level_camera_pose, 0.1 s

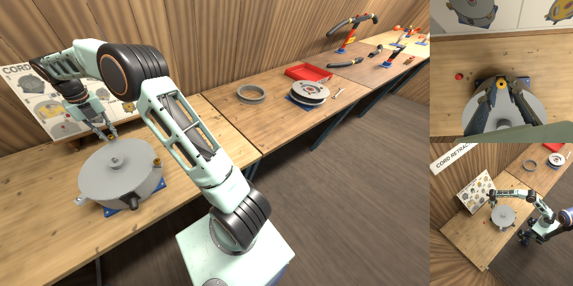R -460 457 426, 0 100 0, 72 0 69, 25. Base. Camera 1461, 0 77 64, 100 0 0
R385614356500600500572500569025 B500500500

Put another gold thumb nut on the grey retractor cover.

R385615356500600500596500527015
